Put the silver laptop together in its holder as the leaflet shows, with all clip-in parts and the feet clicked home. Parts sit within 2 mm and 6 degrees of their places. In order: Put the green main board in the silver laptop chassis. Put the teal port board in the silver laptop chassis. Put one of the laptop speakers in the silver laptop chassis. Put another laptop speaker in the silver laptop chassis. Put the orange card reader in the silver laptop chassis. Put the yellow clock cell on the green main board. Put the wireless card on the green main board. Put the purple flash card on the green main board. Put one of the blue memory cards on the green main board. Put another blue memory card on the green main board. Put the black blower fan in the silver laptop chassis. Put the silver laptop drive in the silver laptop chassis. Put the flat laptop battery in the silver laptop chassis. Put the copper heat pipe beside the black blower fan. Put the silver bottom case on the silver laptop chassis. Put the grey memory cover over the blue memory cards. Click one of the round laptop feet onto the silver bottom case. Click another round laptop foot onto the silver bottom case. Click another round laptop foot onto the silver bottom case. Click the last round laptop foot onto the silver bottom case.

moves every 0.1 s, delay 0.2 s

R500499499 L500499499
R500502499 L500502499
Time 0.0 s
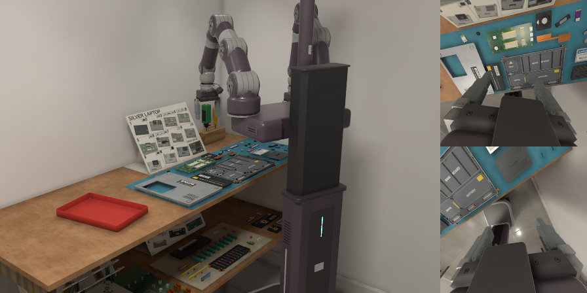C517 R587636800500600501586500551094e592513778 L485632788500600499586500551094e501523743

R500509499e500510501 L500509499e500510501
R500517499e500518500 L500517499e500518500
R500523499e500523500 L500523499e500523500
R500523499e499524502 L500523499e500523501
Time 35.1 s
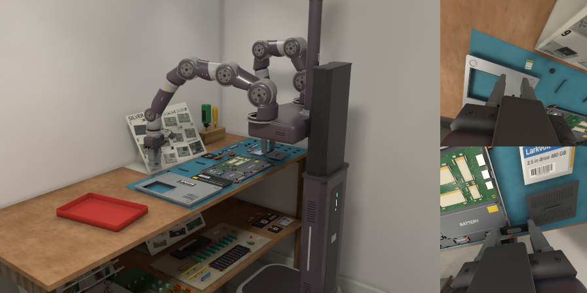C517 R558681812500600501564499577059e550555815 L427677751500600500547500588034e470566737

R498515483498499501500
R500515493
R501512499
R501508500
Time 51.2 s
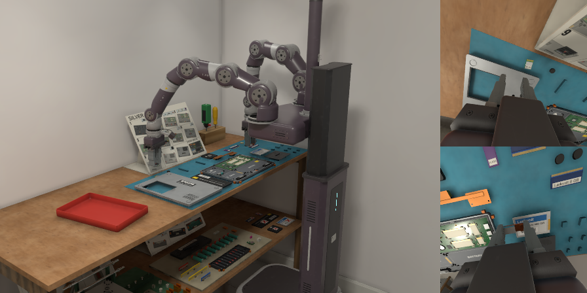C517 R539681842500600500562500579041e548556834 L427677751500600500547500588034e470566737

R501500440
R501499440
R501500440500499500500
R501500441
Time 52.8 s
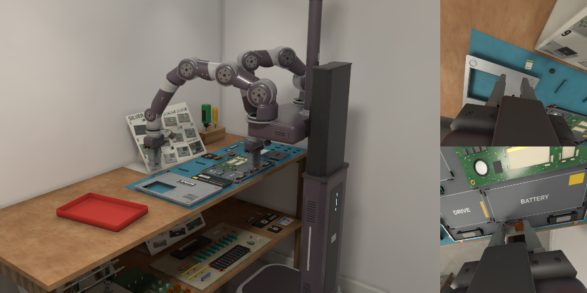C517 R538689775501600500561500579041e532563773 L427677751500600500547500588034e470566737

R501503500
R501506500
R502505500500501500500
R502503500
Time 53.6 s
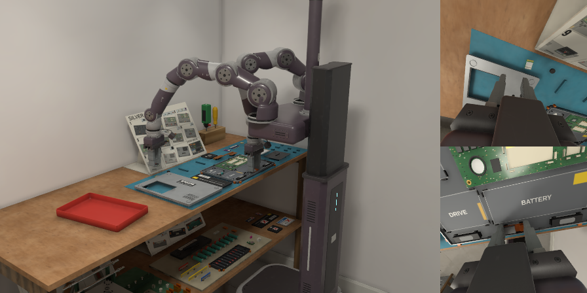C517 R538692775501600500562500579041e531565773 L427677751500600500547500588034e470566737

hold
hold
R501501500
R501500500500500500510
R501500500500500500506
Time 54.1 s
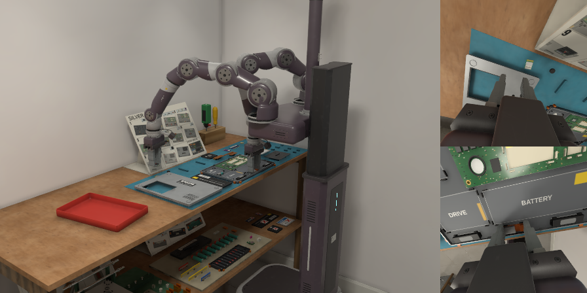C517 R538692775500600500562500578041e531566773 L427677751500600500547500588034e470566737

R501498500
R502490501
R501480504
R500474518
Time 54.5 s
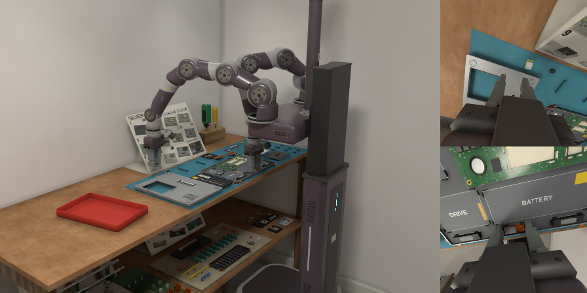C517 R538692775500600500562500578047e531566773 L427677751500600500547500588034e470566737

R499475534500500500485
R498484550
R497493559
R497499562
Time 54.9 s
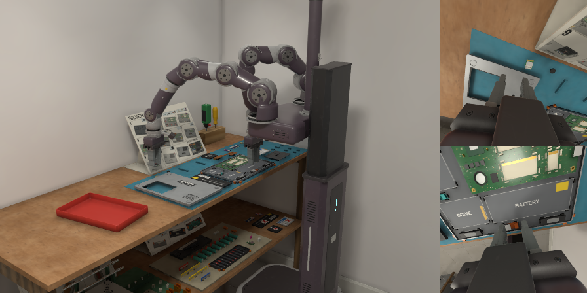C517 R538683782500600500562500579032e533556782 L427677751500600500547500588034e470566737

R497500562
R497500562
R497500562
R496500562
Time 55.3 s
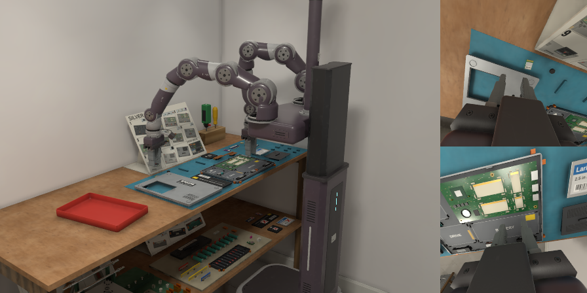C517 R536681807500600499562501579032e536554808 L426677751500600500547500588034e470566737

R497500562
R497500562500500501500
R497500563
R496500564
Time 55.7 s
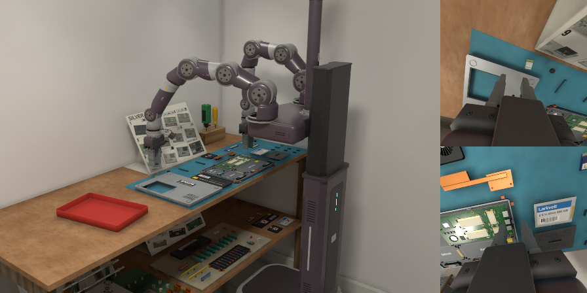C517 R534681833500600500562500579032e543555827 L427677751500600500547500588034e470566737

R497500564
R497500563
R497500563
R497500563
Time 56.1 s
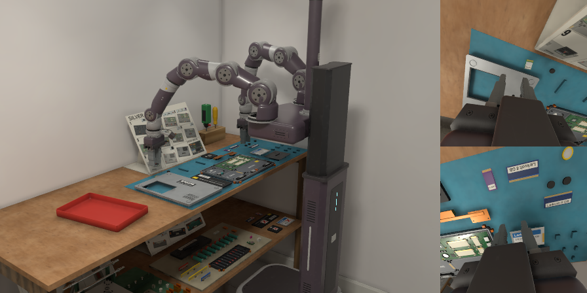C517 R532681859500600499562501579032e550559841 L427677751500600500547500588034e470566737

R497500562
R497503556
R497506548
R498510530
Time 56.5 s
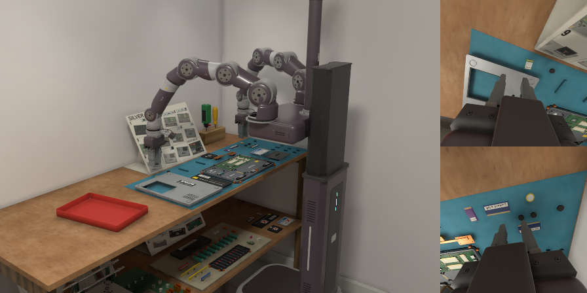C517 R531681885500600499562501579032e555568851 L427677751500600500547500588034e470566737

R500512513
R500508502
hold
R500500499
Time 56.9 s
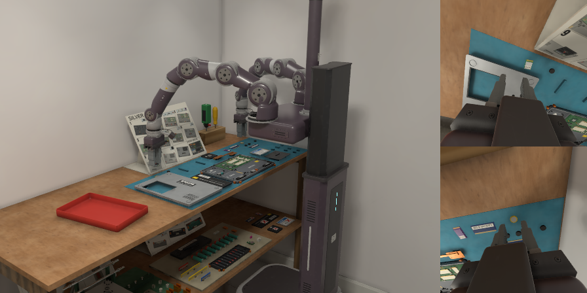C517 R530685899500600499562500579032e557580856 L427677751500600500547500588034e470566737

hold
hold
R501505500
R501511499
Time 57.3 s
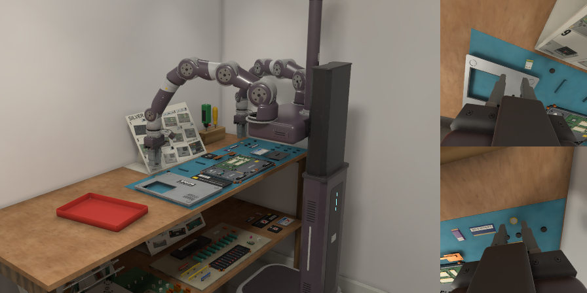C517 R530686898500600500562500579032e557581856 L427677751500600500547500588034e470566737

R501516499
R501517499
R501513499
R501510499
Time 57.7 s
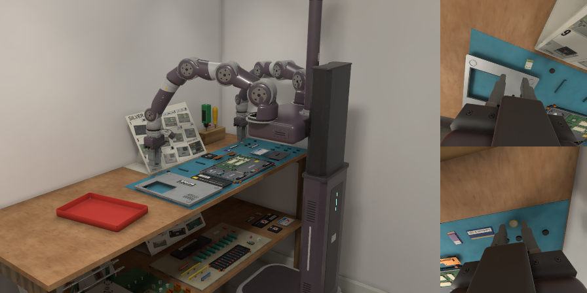C517 R530691899500600500562500579032e557585856 L427677751500600500547500588034e470566737

hold
hold
hold
R501500499500499500497
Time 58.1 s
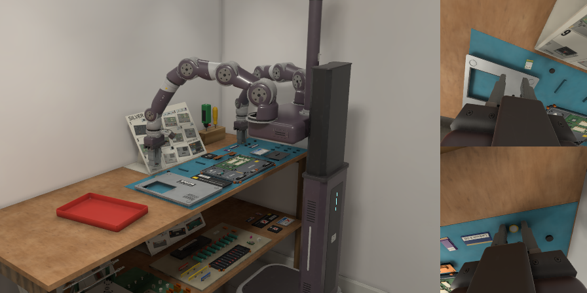C517 R530695899500600500562500579032e557590856 L427677751500600500547500588034e470566737

hold
R501500499500500500497
hold
R500500499500500500497
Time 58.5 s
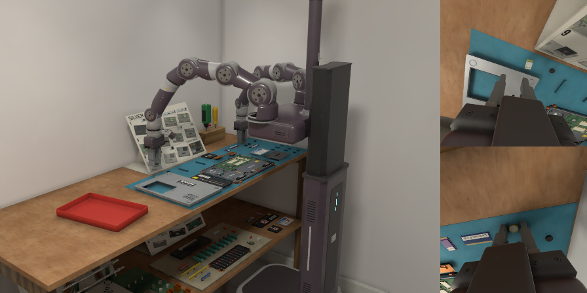C517 R530695899500600500561500579029e557590856 L427677751500600500547500588034e470566737

hold
R501500499500500500497
hold
R501500500500500500497
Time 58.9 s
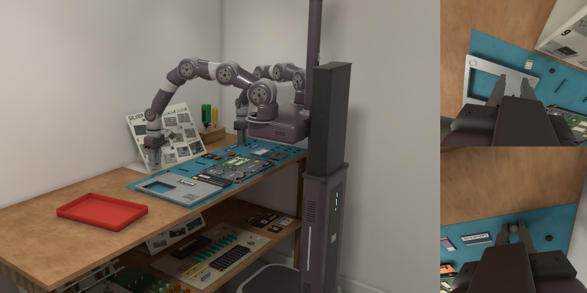C517 R530695899500600500561500579023e557590856 L427677751500600500547500588034e470566737

hold
R501498500
R501490499
R500480497
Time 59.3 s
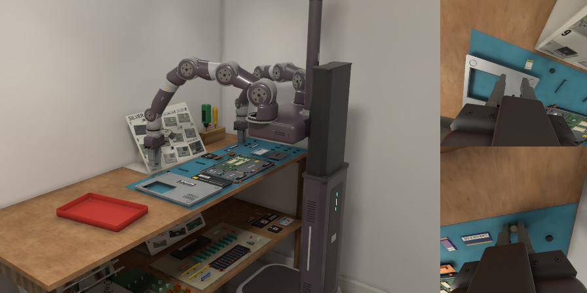C517 R530695899500600500561500579019e557590856 L427677751500600500547500588034e470566737

R498470487
R496466473
R493474457
R492486445
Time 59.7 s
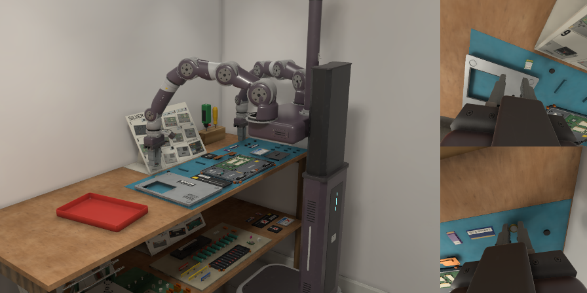C517 R529688897500600500561500579019e556581855 L427677751500600500547500588034e470566737

R491495440
R490498439
R490499439
R491499438
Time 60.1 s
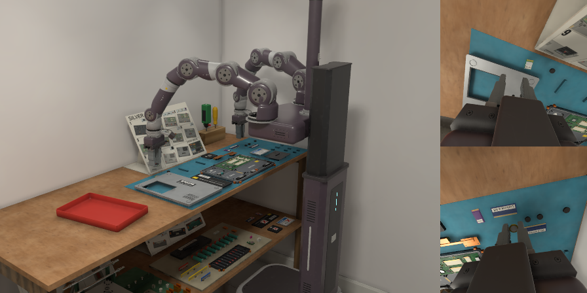C517 R526681876500600501561499579019e551566846 L427677751500600500547500588034e470566737

R491499438
R491500438
R491500438
R490500439
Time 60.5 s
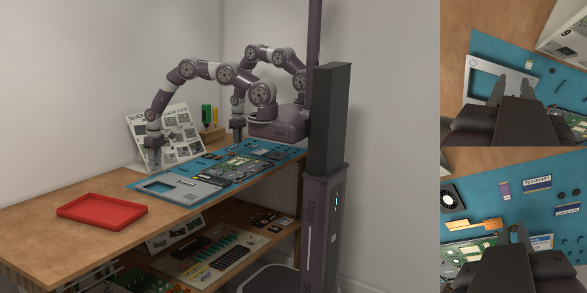C517 R522681851500600501561499579019e543560834 L427677751500600500547500588034e470566737

R490499439
R491499439
R490500439
R490500439
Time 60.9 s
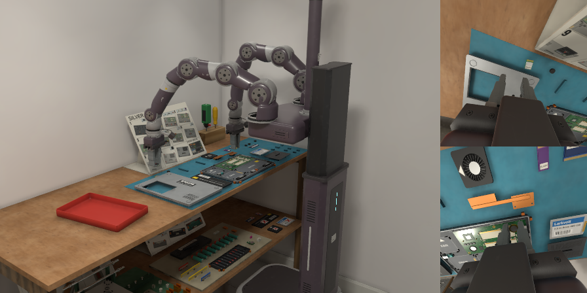C517 R517681826500600501561499579019e536557818 L427677751500600500547500588034e470566737

R490500442
R491501445500500500500
R493507455
R495513467
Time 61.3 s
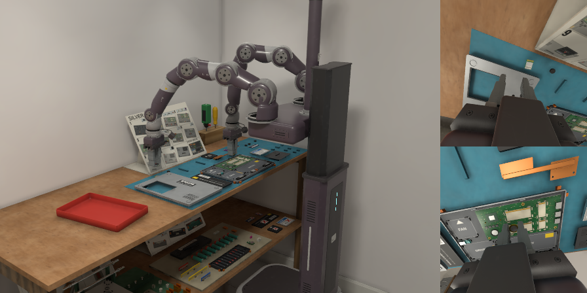C517 R513681801500600500561500579019e531557799 L427677751500600500547500588034e470566737

R498516482
R500515493
R501511499
R501508500
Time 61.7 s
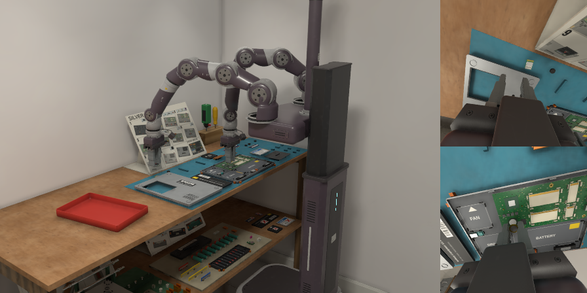C517 R511686787501600501561499579019e528561787 L427677751500600500547500588034e470566737

hold
R501501499
hold
hold
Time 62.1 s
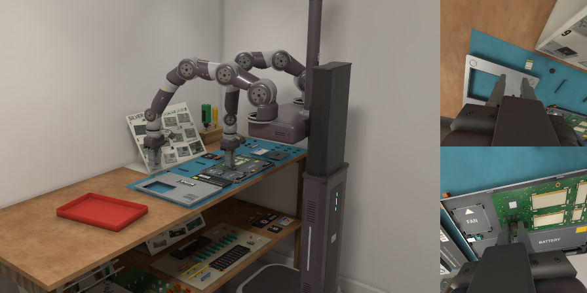C517 R510690787500600500561500579019e527565787 L427677751500600500547500588034e470566737

hold
hold
R502499501
hold
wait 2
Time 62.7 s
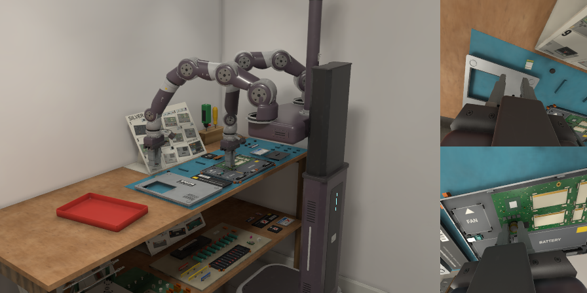C517 R511690787500600500561500579019e527565787 L427677751500600500547500588034e470566737

R501501500
R501503500
R501503500
R501503500
R502502501
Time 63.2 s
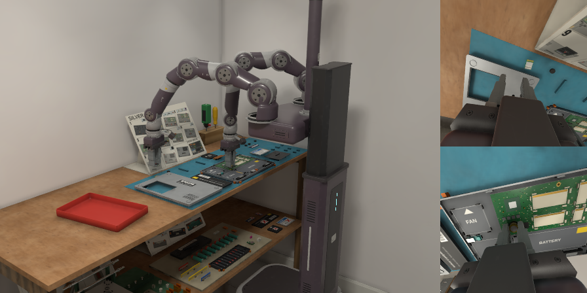C517 R511691787500600500561500579019e527566787 L427677751500600500547500588034e470566737

R502502501
R501502500
R501503500
hold
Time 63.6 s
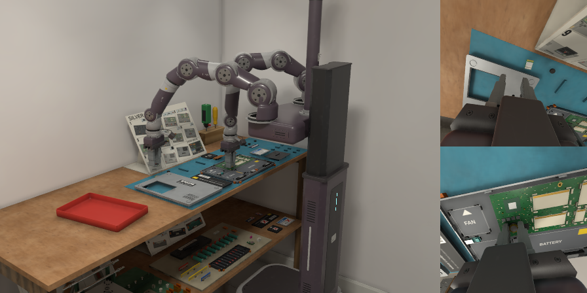C517 R511692787500600500561500579019e527566787 L427677751500600500547500588034e470566737

hold
R501501500
R501500500500500500506
hold
hold
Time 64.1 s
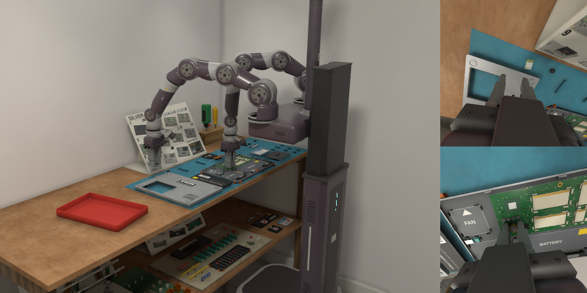C517 R511692787500600500561500579019e527567787 L427677751500600500547500588034e470566737

hold
R502499500
R502496500
R501493500
R501494500
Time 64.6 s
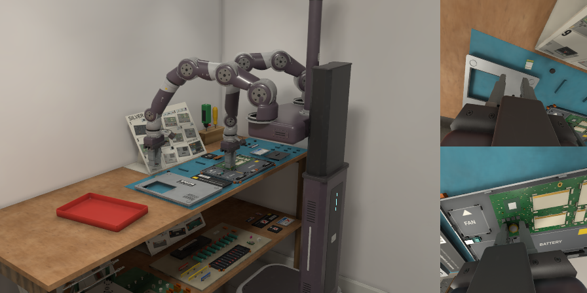C517 R511692787500600500561500579025e527566787 L427677751500600500547500588034e470566737

hold
hold
R501499500500500500475
hold
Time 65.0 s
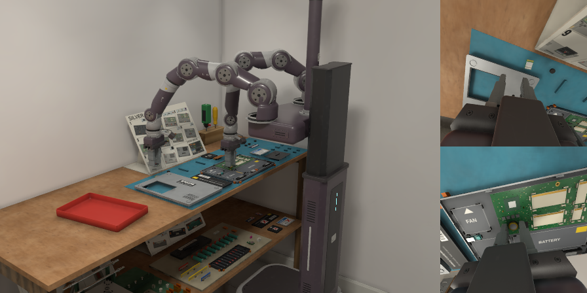C517 R511690787500600500561500579025e527565787 L427677751500600500547500588034e470566737

hold
hold
R501500500
R501503500
R501505500
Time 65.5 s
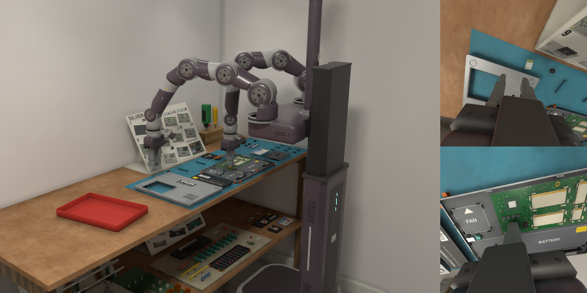C517 R511690787500600500561500579000e527565787 L427677751500600500547500588034e470566737

R501506501
R501505501
R502508501
R501509501
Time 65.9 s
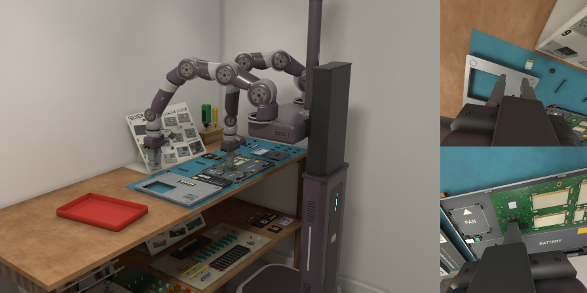C517 R511691787500600500561500579000e527566787 L427677751500600500547500588034e470566737

hold
hold
R502504501 L501503510
R502498501 L503508519
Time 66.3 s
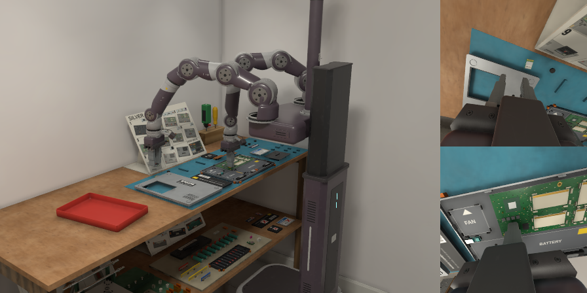C517 R511691787500600500561500579000e527567787 L427677751500600500547500588034e470566737

R502489501 L504516527
R502478503 L505521528
R504468513 L505520519
R507465527500499500534 L503515507
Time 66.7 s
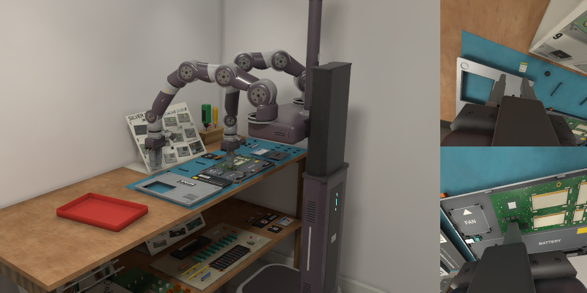C517 R511690787500600500561500579000e527565787 L427681757500600500547500588034e470570741

R510475543 L502508502
R512488555
R513497562
R513499562500499500500 L501499500
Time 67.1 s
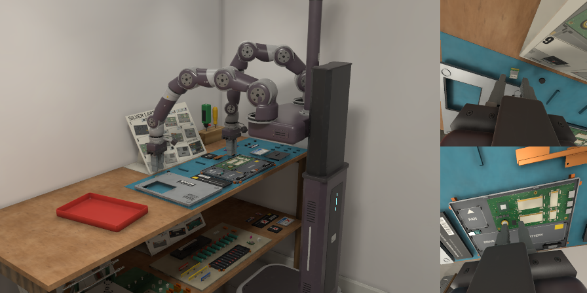C517 R513678797500600500561500579034e532553795 L428688762500600500547500588034e470577745

R513499563
R513499562
R514500563501499500500
R514500563
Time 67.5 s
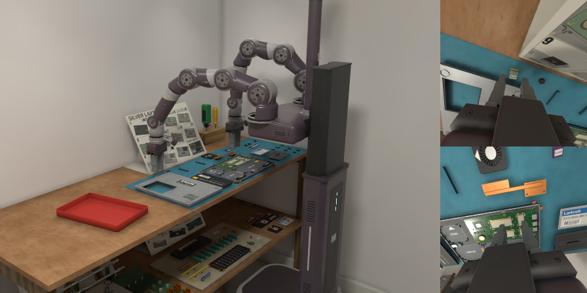C517 R517677823500600499560501580034e537553815 L428688762500600500547500588034e470577745

R513500563501499500500
R513500563
R513500564
R513500561501499500500
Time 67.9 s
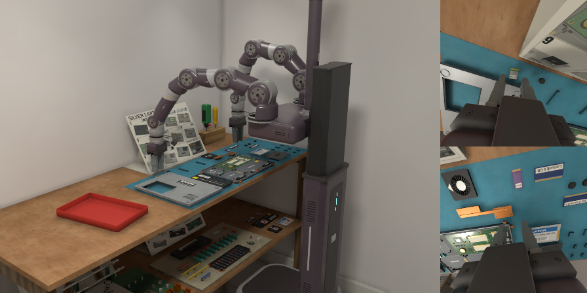C517 R522677848500600499559501581034e544556832 L428688762500600500547500588034e470577745

R512500557
R510499549
R507499536
R505500522
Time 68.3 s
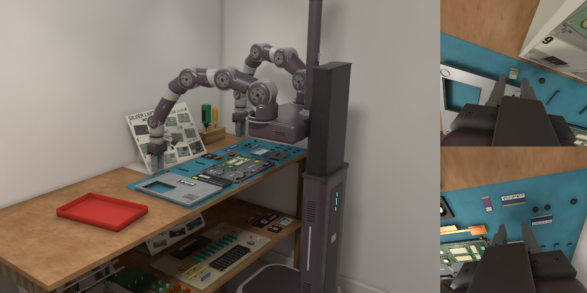C517 R527677874500600499558501581034e552561845 L428688762500600500547500588034e470577745

R503500509
R501499503
hold
hold
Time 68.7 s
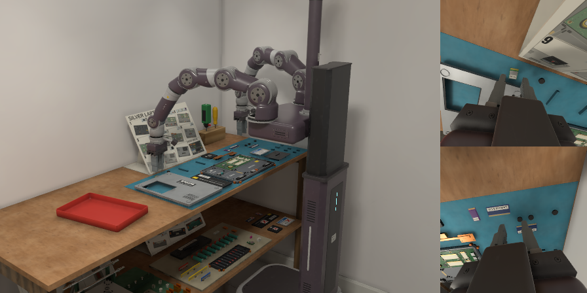C517 R529677884500600500558500581034e555565849 L428688762500600500547500588034e470577745

hold
hold
hold
R500499498
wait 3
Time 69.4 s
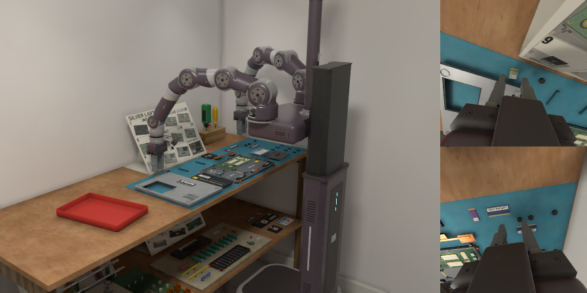C517 R529677884500600500558500581034e555565849 L428688762500600500547500588034e470577745

L501505499
L501511499
L500516500
L500516500
L501514499
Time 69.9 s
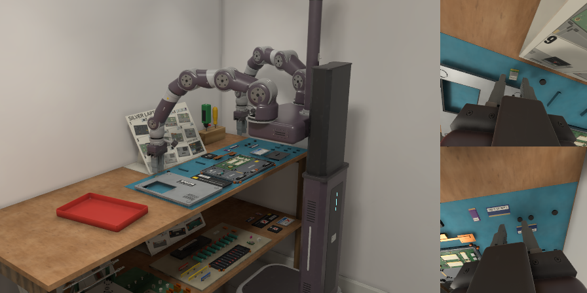C517 R529677884500600500558500581034e555565849 L428690762500600500547500588034e470579745

L501509499
L501505499
hold
hold
